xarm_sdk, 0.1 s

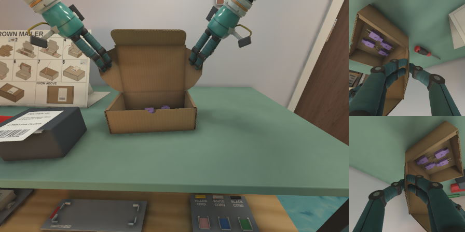R 633 -133 166, 38 41 -83, -76 64 -3, 0, tips 0 -8 145, 12 6 146, -12 7 146. L 640 144 164, 37 -42 -83, 77 63 2, 0, tips 0 8 145, 12 -6 146, -12 -8 146. Base. Head -7 28. Camera 194 -11 220, 88 -10 -47, -12 -99 0
right.set_servo_cartesian([633.0, -133.5, 165.6, -177.8, 34.1, -128.9])
right.set_gripper_position(0)
right.move_thumb(0.0, -8.4, 145.0)
right.move_index(11.5, 6.0, 145.9)
right.move_middle(-11.5, 7.3, 145.9)
left.set_servo_cartesian([639.8, 144.4, 164.2, 178.3, 33.6, 128.3])
left.set_gripper_position(0)
left.move_thumb(0.0, 8.3, 145.1)
left.move_index(11.5, -6.0, 145.7)
left.move_middle(-11.5, -7.6, 146.3)
base.move(0.0, 0.0, 0.0)
head.move(-6.8, 28.0)

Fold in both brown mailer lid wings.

right.set_servo_cartesian([628.1, -126.3, 164.6, -178.5, 34.3, -138.8])
right.move_thumb(0.0, 3.0, 139.3)
right.move_index(11.5, -1.0, 142.9)
right.move_middle(-11.5, -1.7, 142.1)
left.set_servo_cartesian([634.9, 137.5, 163.2, 178.5, 33.7, 137.4])
left.move_thumb(0.0, -4.0, 139.4)
left.move_index(11.5, 1.8, 142.5)
left.move_middle(-11.5, 2.2, 142.6)
base.move(0.0, 0.2, 0.0)
